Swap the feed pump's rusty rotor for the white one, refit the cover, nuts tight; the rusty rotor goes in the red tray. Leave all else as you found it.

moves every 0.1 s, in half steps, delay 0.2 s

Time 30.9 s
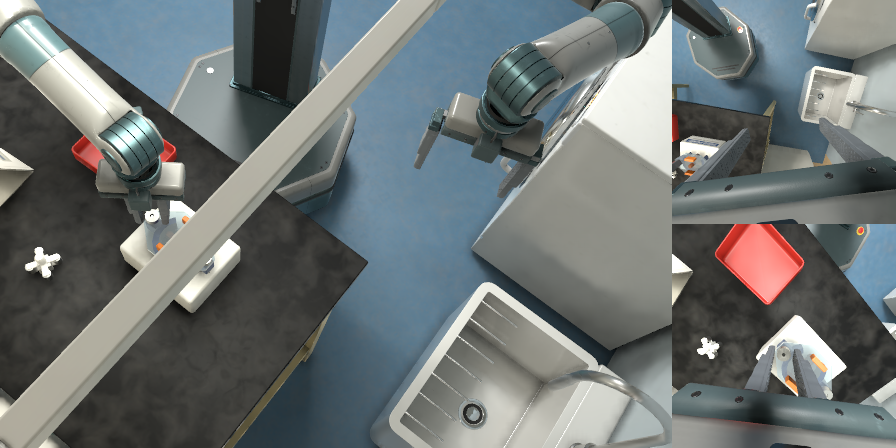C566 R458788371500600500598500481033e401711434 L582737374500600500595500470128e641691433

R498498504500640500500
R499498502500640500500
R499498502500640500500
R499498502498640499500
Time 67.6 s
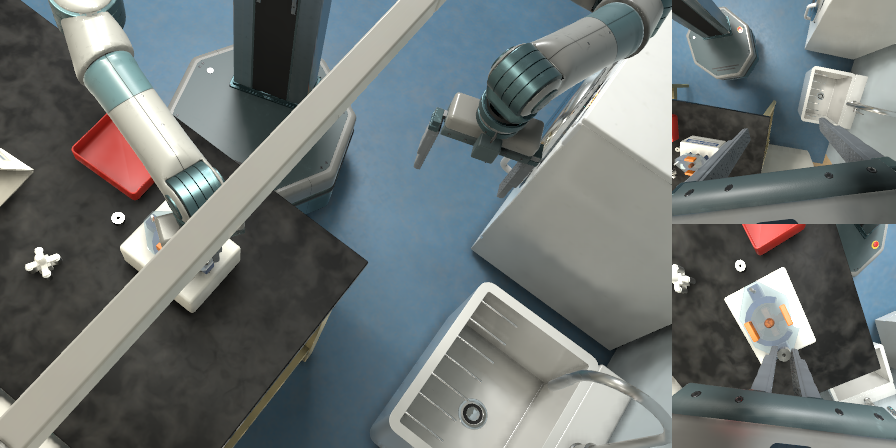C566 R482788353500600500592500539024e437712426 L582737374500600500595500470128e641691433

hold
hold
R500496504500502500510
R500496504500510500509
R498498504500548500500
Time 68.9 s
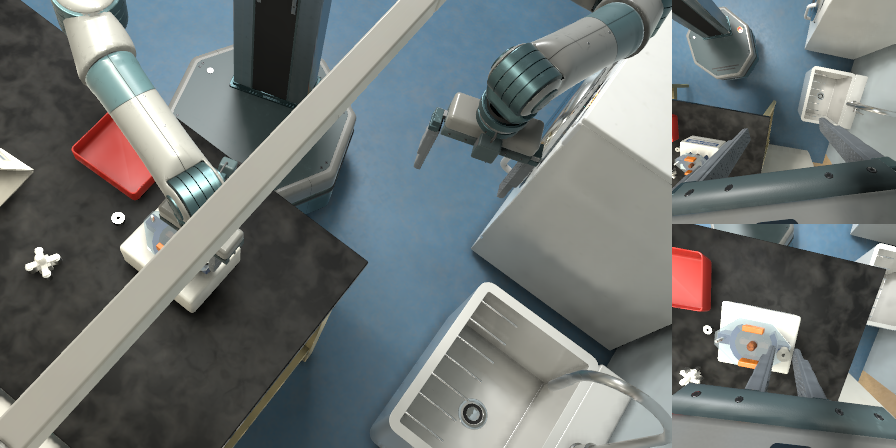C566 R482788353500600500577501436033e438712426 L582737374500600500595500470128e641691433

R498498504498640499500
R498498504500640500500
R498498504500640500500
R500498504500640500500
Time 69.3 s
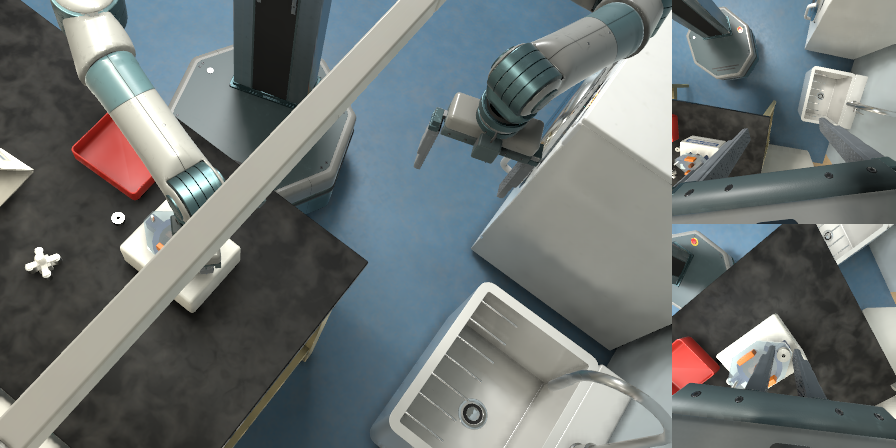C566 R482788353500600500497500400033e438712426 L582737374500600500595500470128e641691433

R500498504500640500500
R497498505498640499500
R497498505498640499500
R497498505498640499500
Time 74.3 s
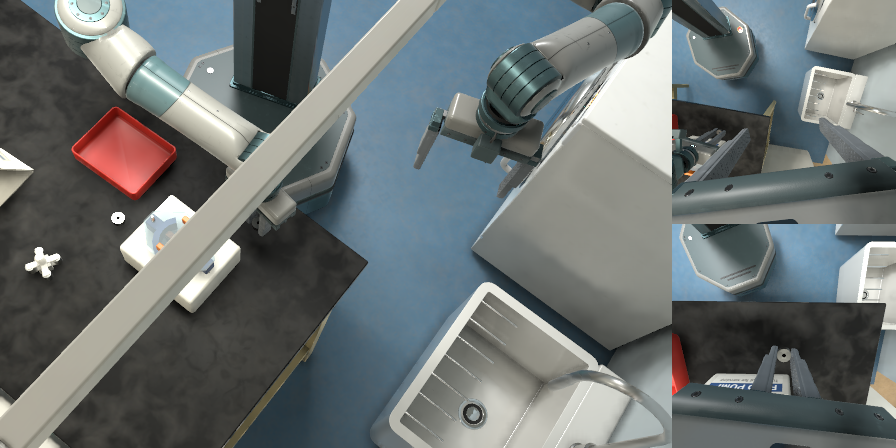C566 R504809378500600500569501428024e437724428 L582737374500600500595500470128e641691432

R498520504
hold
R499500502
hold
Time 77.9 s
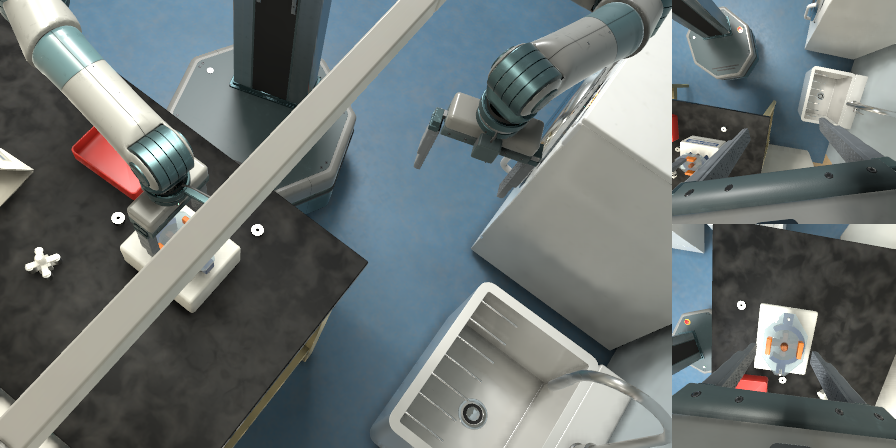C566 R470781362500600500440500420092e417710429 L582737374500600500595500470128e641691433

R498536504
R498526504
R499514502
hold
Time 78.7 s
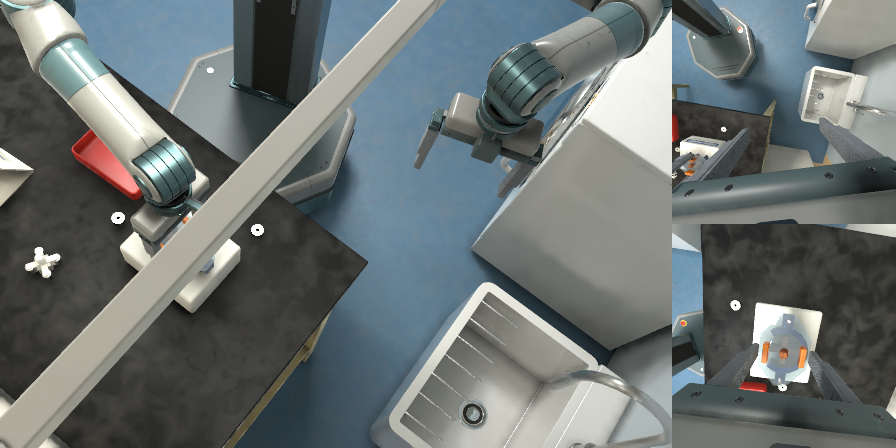C566 R470789362500600500440500420092e417714429 L582737374500600500595500470128e641691433

R498498504
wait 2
R498490504
R498478504
R500458504
R501442512
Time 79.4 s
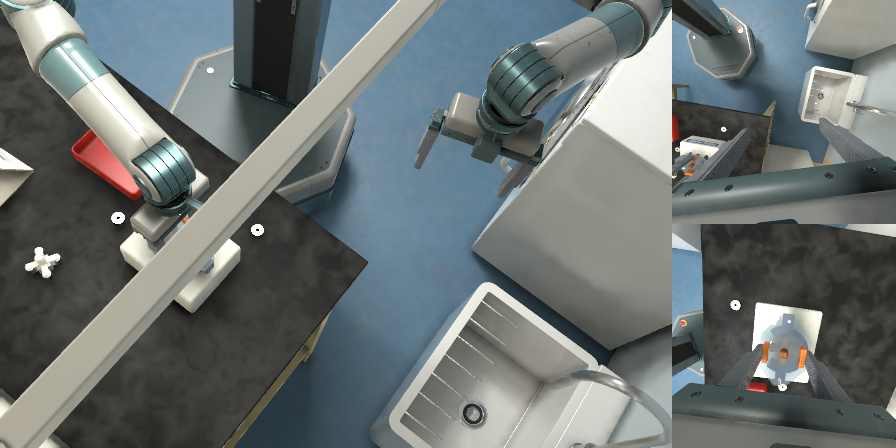C566 R470789362500600501440500420075e417714429 L582737374500600500595500470128e641691433

R509438540
R521444575
R531460609
R537476625
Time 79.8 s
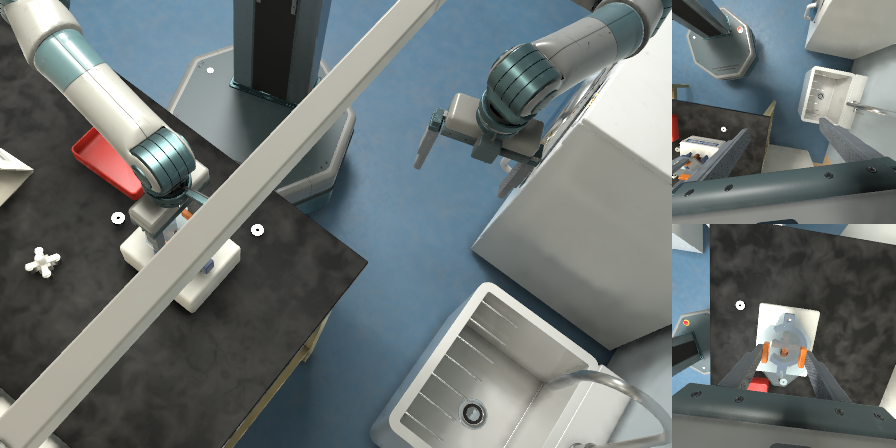C566 R471780365500600500440500420075e413708430 L583737374500600500595500470128e641691433

R540492633
R538506632
R537530625
R531556613
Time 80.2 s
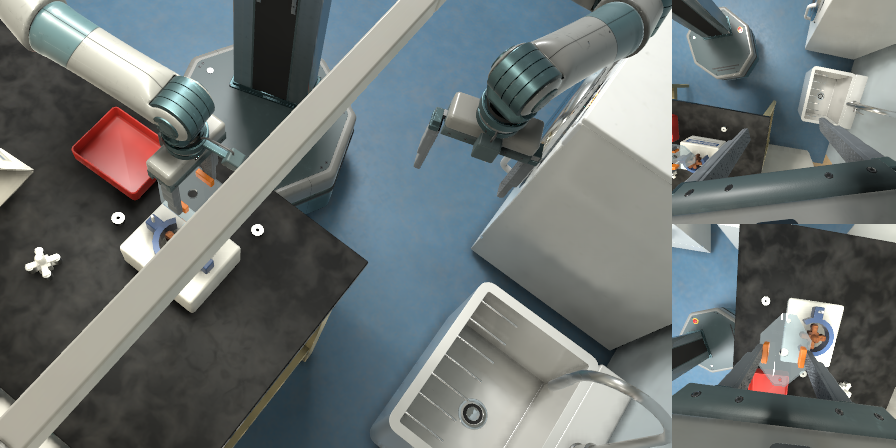C566 R476777382500600499440499420075e406707432 L582737374500600500595500470128e641691433

R524588583
R514610554
R506626528
R503628512
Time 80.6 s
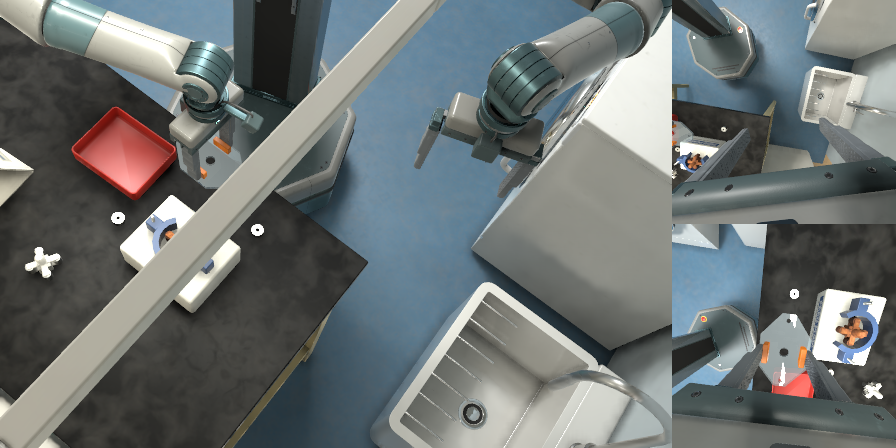C566 R482787402500600500440500420075e403715434 L583737374500600500595500470128e641691433

R500614504
R498596504
R499568502
R500544504
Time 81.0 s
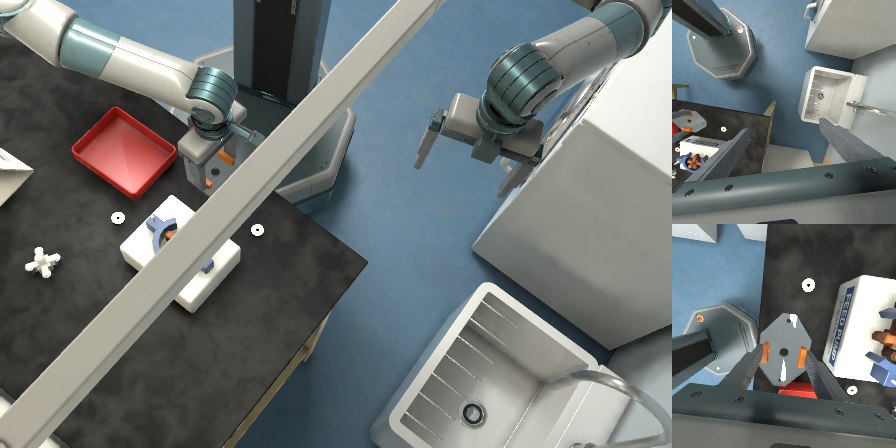C566 R483807404500600501440501420075e405728435 L582737374500600500595500470128e641691433

R499522502
hold
hold
hold
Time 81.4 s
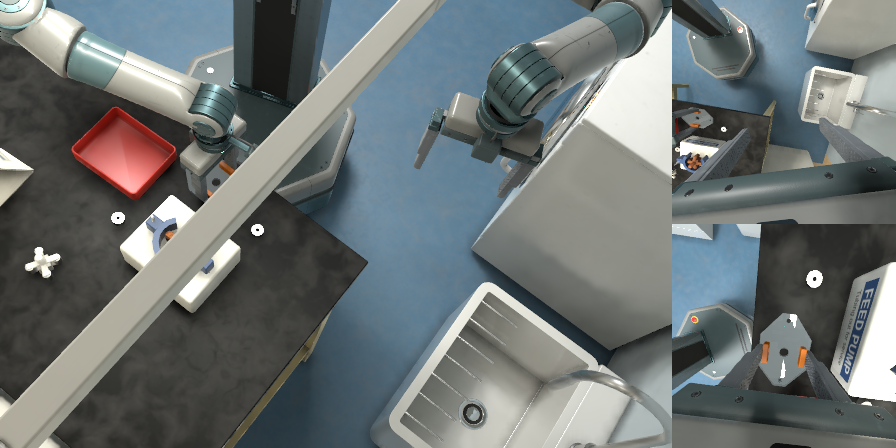C566 R483815404500600501440500420075e406731436 L582737374500600500595500470128e641691433

R498500504500500500517
hold
hold
hold
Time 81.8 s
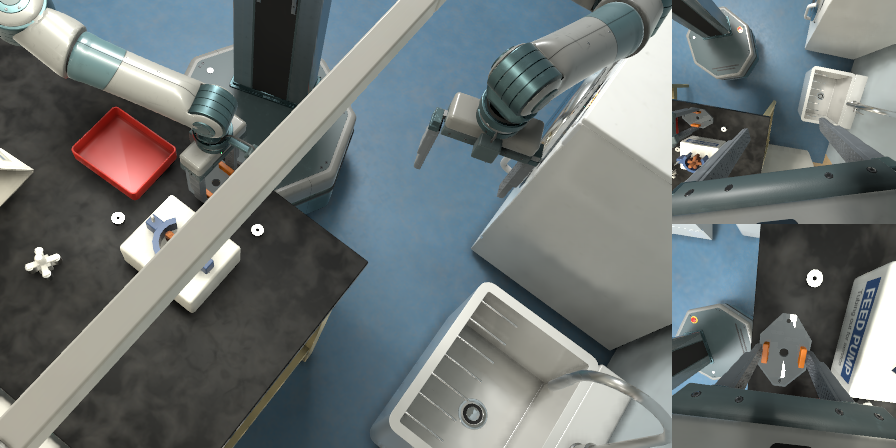C566 R483816404500600501440500420092e405731436 L582737374500600500595500470128e641691433

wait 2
R499478502
R499456502
R499422502
R499398502
R500378500
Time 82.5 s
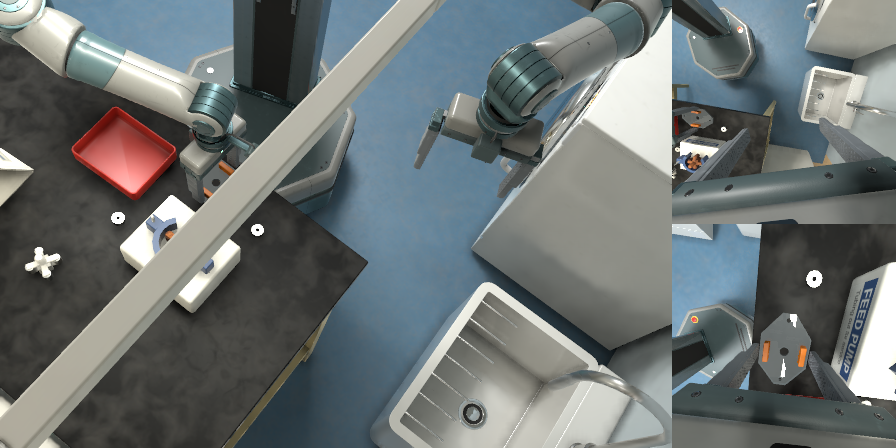C566 R483813404500600501440500420092e405730436 L582737374500600500595500470128e641691433

R497370496
R491374478
R484386455500500500460
R473416424500500500460
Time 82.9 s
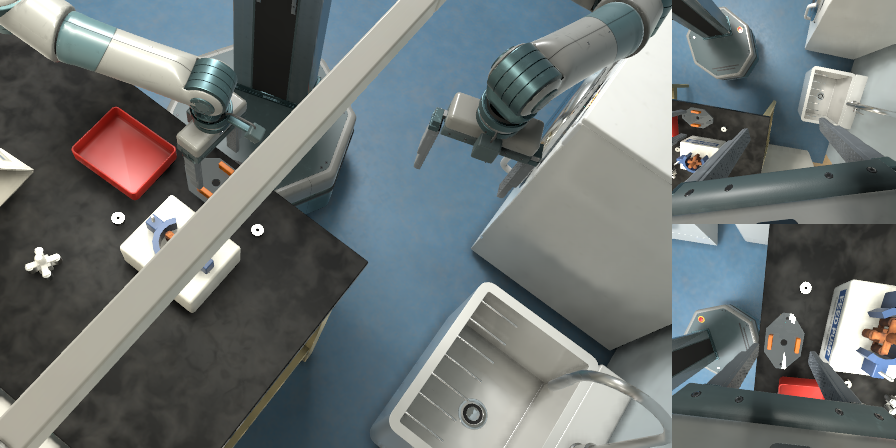C566 R483795403500600500440500420092e404719434 L582737374500600500595500470128e641691433

R466444401500500500460
R463470384500500500483
R460486378
R460496378
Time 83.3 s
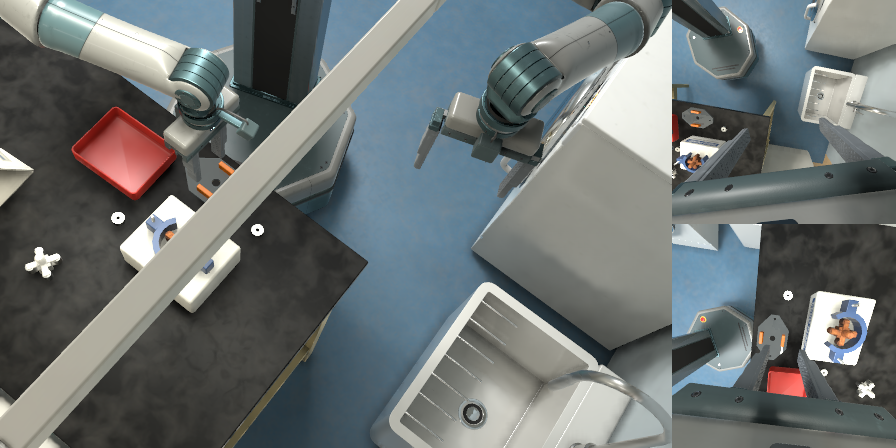C566 R478779390500600501440501420042e405709432 L582737374500600499595500470128e641691433

R461502385
R469510405
R476514430
R485516462
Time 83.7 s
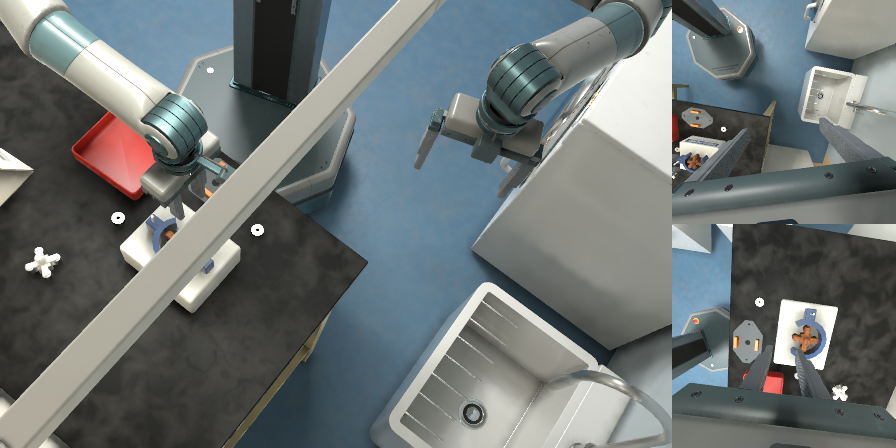C566 R472778370500600501440501420042e413708430 L582737374500600499595500470128e641691433

R493510483
R495506496
hold
hold
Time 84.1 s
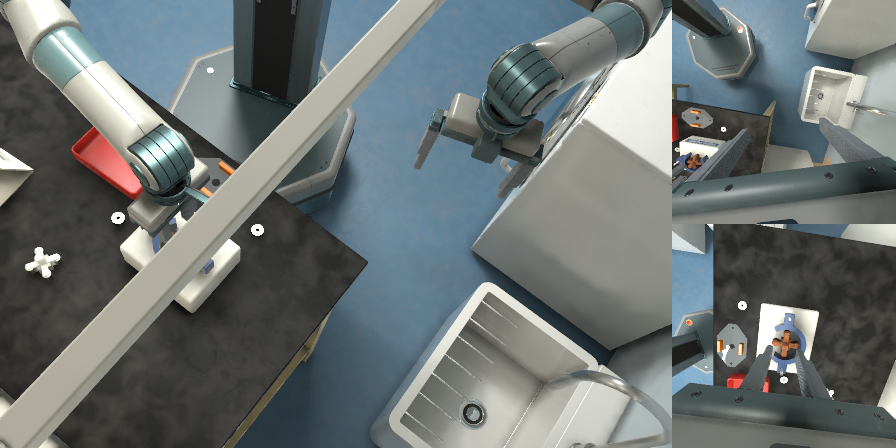C566 R470780362500600501440501420042e416710429 L582737374500600500595500470128e641691433

hold
hold
R498514504500498500492
R497528501
R497544501
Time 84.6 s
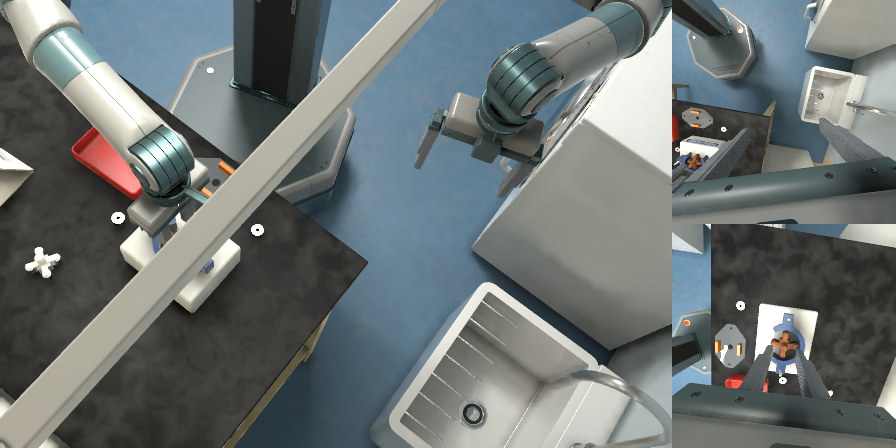C566 R470781362500600500440500420042e416710429 L582737374500600500595500470128e641691433

R499546502
R498540504
R500528504
R500516504
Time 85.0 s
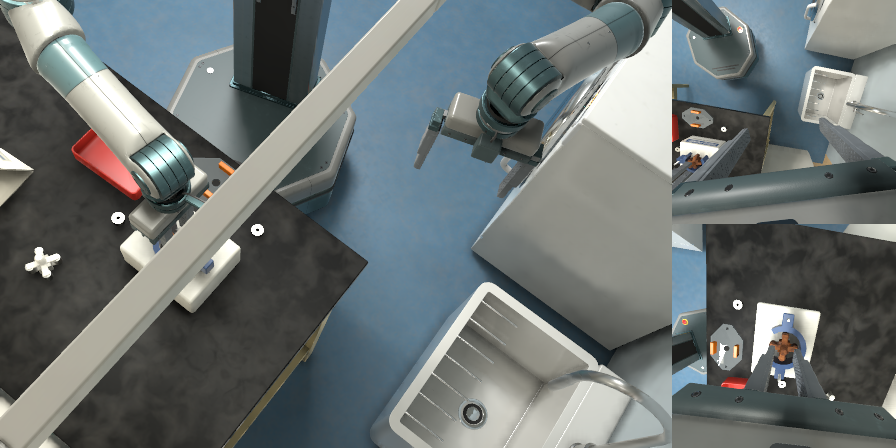C566 R470787362500600501440500420034e417713429 L582737374500600500595500470128e641691433

hold
hold
R499498502497500501473
hold
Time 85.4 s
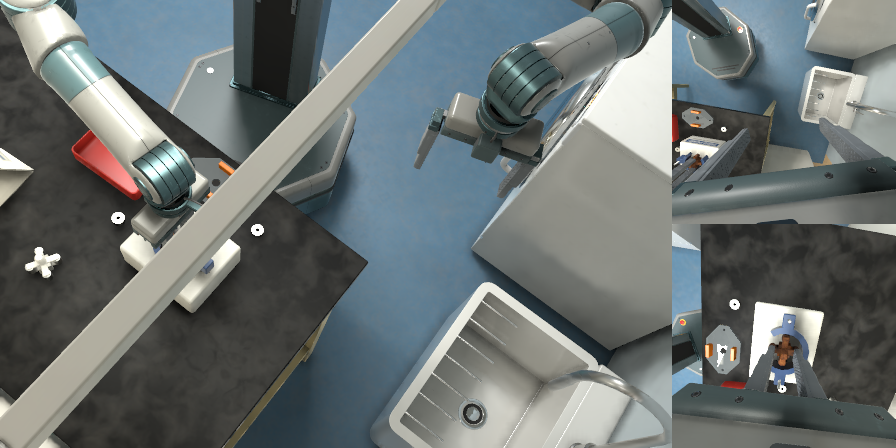C566 R470791362500600501440500420034e417716429 L582737374500600500595500470128e641691433

hold
R498498504500500500500
hold
hold
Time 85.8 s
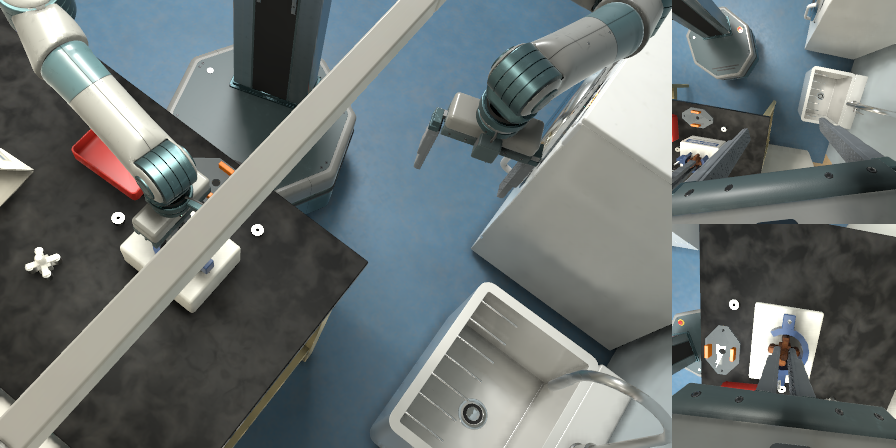C566 R470791362500600500440500420015e417715429 L582737374500600500595500470128e641691433

R498488504
R498476504
R499456502
R497436505
R487416522
R474404543
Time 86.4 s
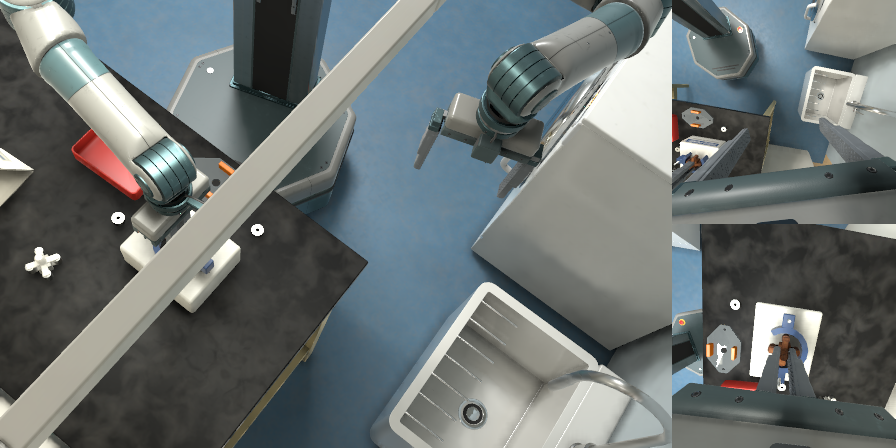C566 R470788362500600500440500420015e417714429 L582737374500600500595500470128e641691433

R455418574
R441444598
R431472618
R428486625
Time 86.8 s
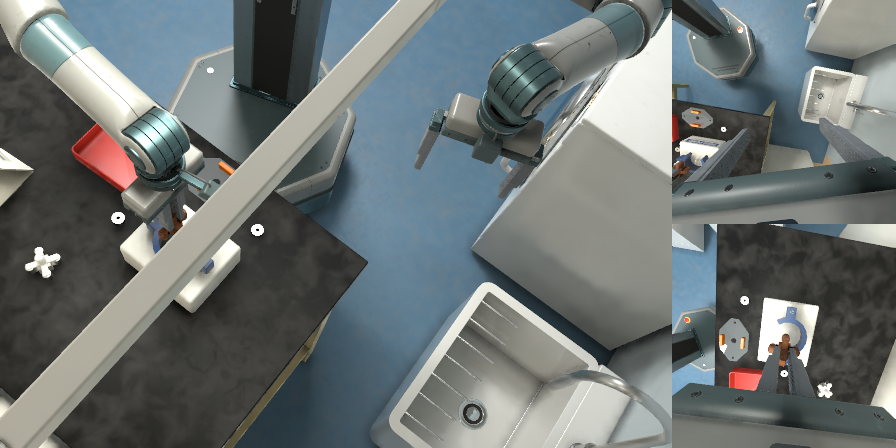C566 R466773369499600499440499420015e404705433 L583737374500600500595500470128e641691433

R427494627
R428498625
R428504625
R430514624
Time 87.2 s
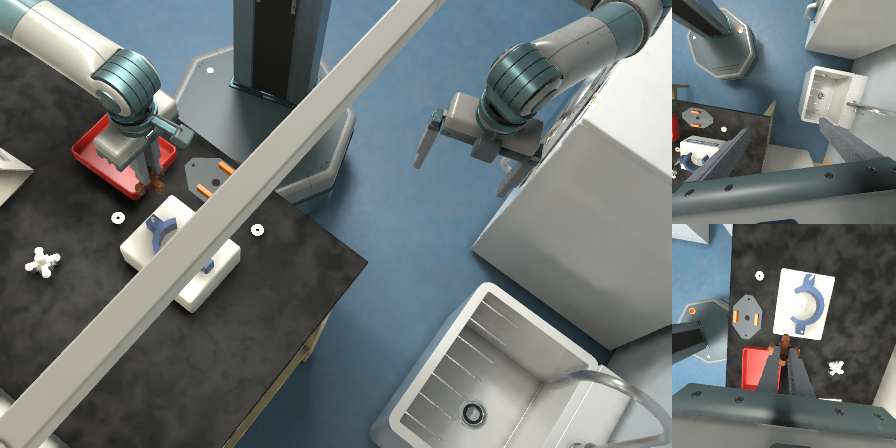C566 R454771389500600499440498420015e384704443 L582737374500600500595500470128e641691433

R436540613
R444568597
R462598568
R478612540
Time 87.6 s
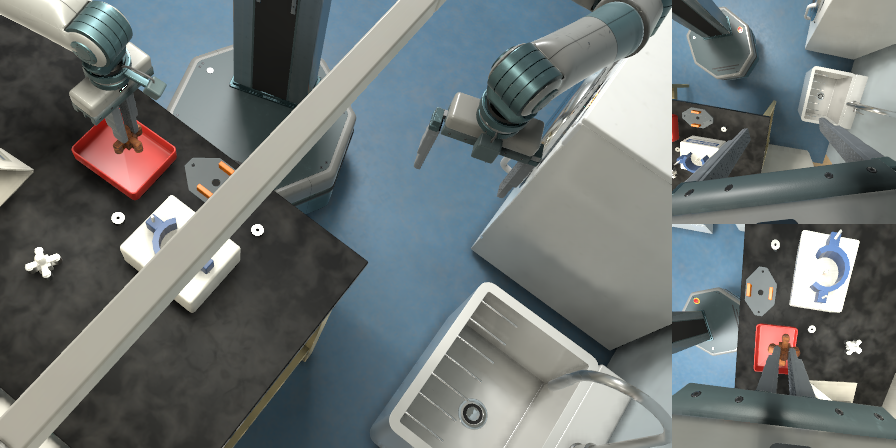C566 R444773406500600499440499420015e372706452 L582737374500600500595500470128e641691433

R491606518e497556510
R496584507e502546505
R498552504e504528502
R498526504
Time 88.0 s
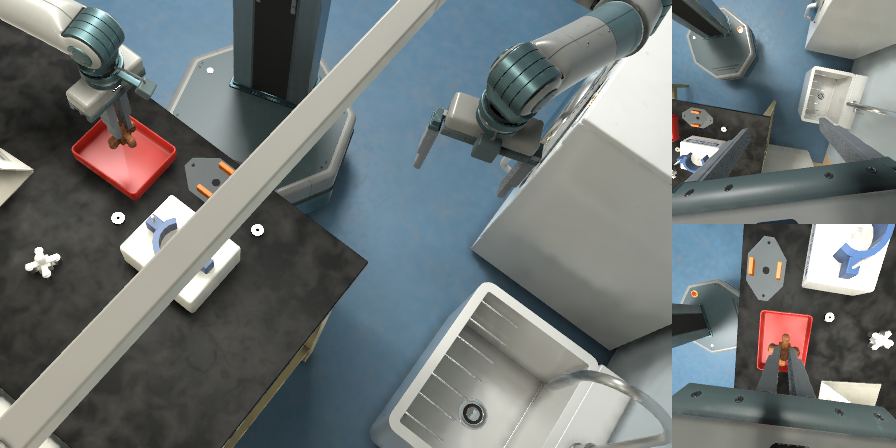C566 R439790415500600500440500420015e366716458 L582737374500600500595500470128e641691433

R498508504
R498502504
hold
hold
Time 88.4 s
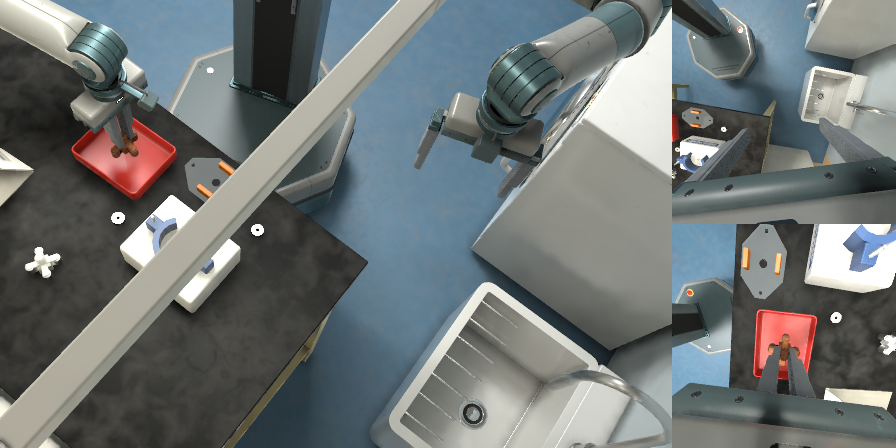C566 R439797415500600500440500420015e367720458 L582737374500600499595500470128e641691433

hold
R495514506
R490530511
R490548511
R493554505
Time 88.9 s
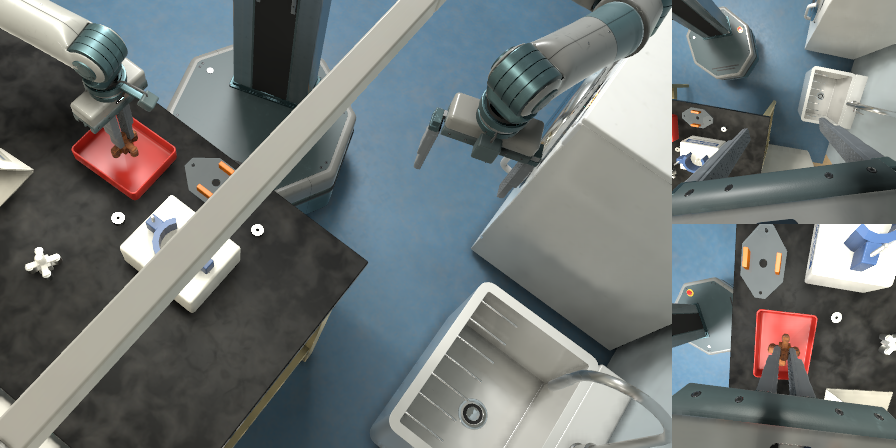C566 R438799415500600500440500420015e366721459 L583737374500600500595500470128e641691433

R498548504
R499536502
hold
hold
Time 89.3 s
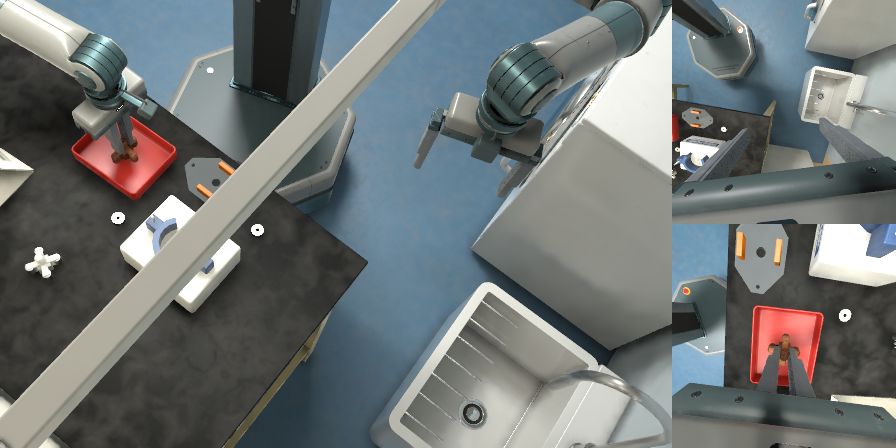C566 R438807416500600500440500420015e367726460 L582737374500600500595500470128e641691433

hold
hold
hold
R499500502500500500519
hold
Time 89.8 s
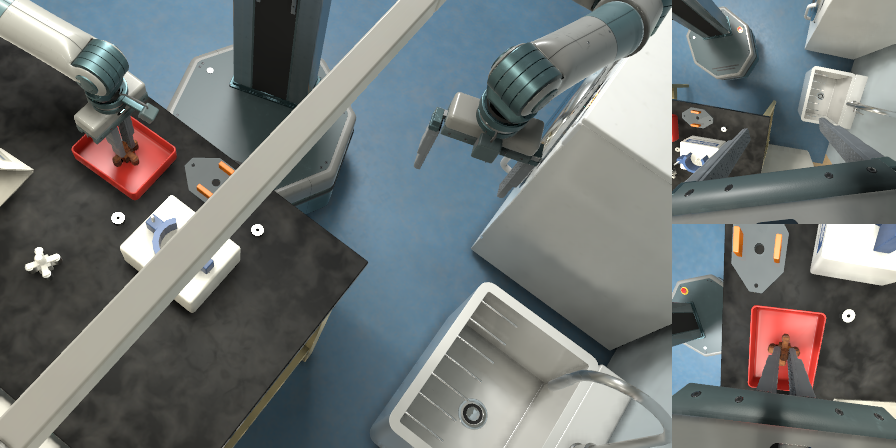C566 R438809416500600500440500420015e367727460 L582737374500600500595500470128e641691433

hold
hold
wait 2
R498478504
R497454501500502500500
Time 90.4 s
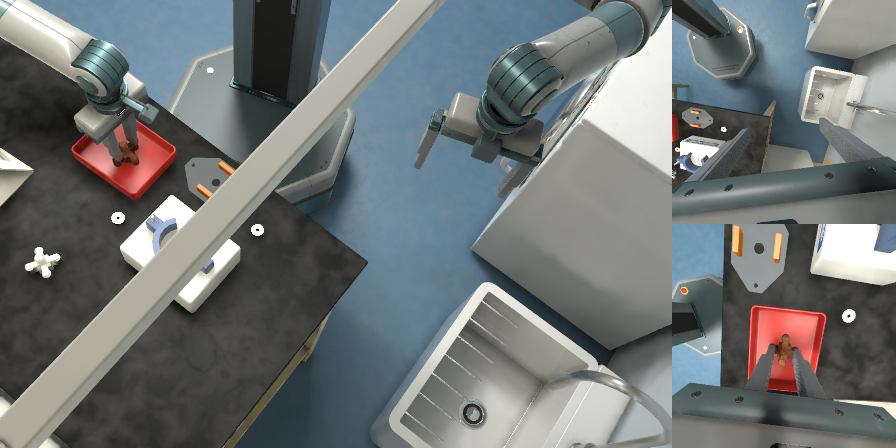C566 R438809416500600500440500420034e367727460 L582737374500600500595500470128e641691433

R489424486500506500500
R481408466500512500500
R465418434500518500500
R452440407500522500500e512458479
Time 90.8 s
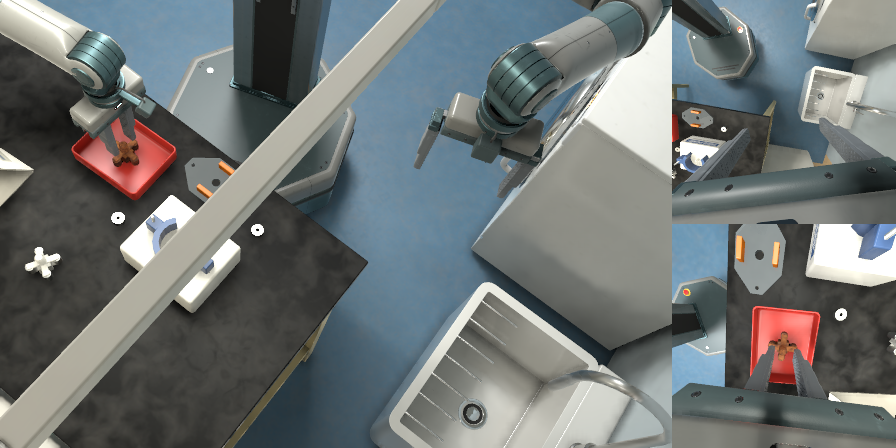C566 R437801414499600500439500421034e366724460 L582737374500600500595500470128e641691433

R441468389500526500500
R436484380500528500508
R435494377498530499500
R435496377498530499500
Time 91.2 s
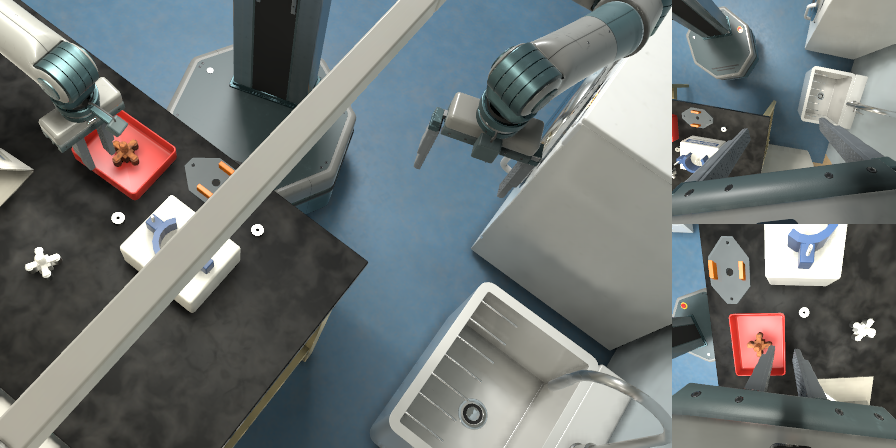C566 R428792396500600501428500431041e368716456 L582737374500600499595500470128e641691433

R434498376497530501500
R435500377497530501500
R436506380496528503500
R440514386496526503500
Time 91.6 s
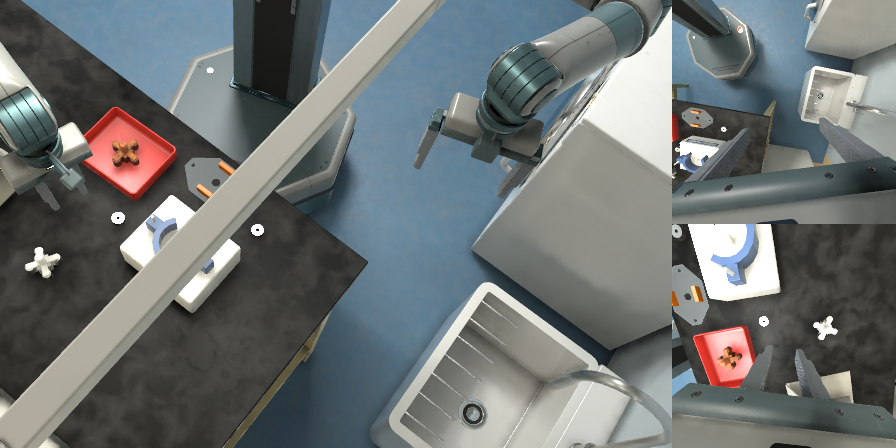C566 R419791378501600501418501443042e373716451 L582737374500600499595500470128e641691433

R452528412496522503500
R466538441497516501500
R481534471497510501500
R490522488
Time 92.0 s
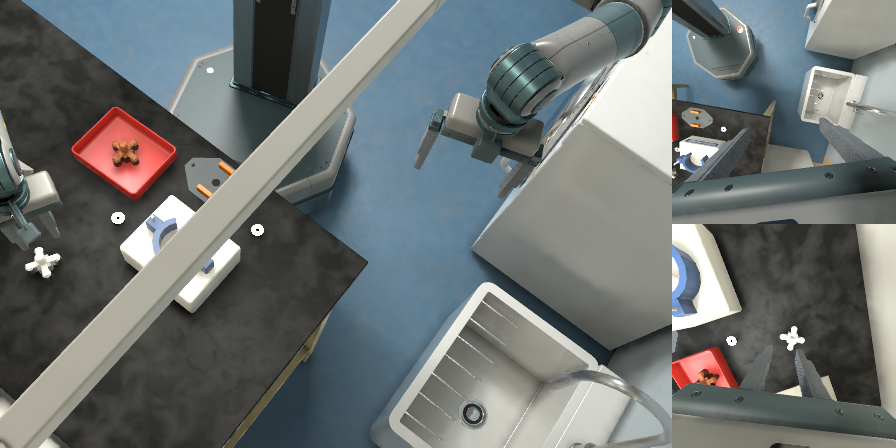C566 R409795359501600501410501456042e388718441 L583737374500600500595500470128e641691433

hold
R499502502
R499500502499500502500
R498500504
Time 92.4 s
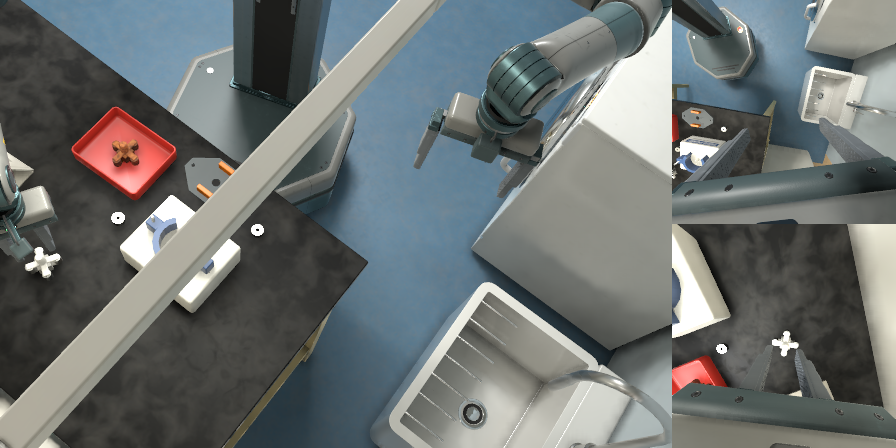C566 R408798357500600500409501458042e390719440 L582737374500600499595500470128e642691433

hold
hold
hold
R496514503500500500492
R496532500
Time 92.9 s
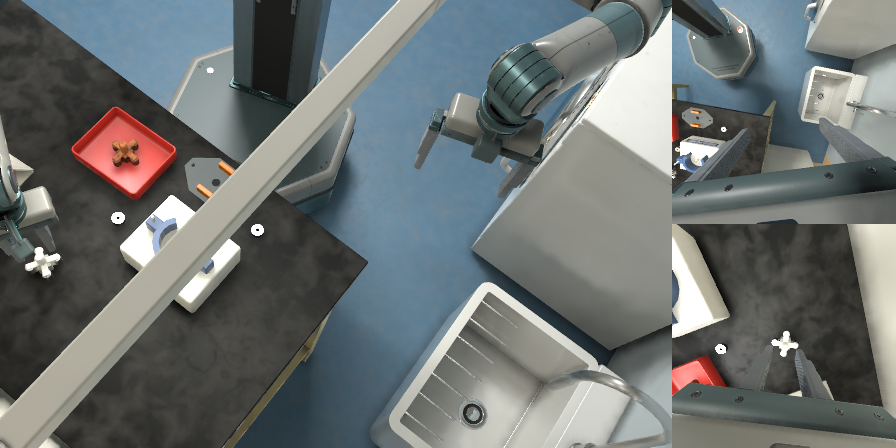C566 R408798357500600500409500458042e391719440 L582737374500600500595500470128e642691433

R496550500
R496554503
R498546504498498499500
R500534504
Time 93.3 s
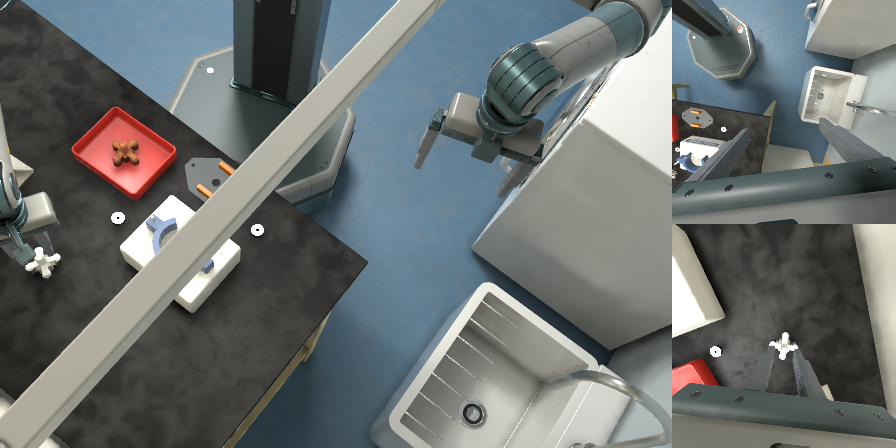C566 R407805357500600501409500458034e393723440 L582737374500600500595500470128e642691433

R500518504
hold
R499500502
R499498502500500500473
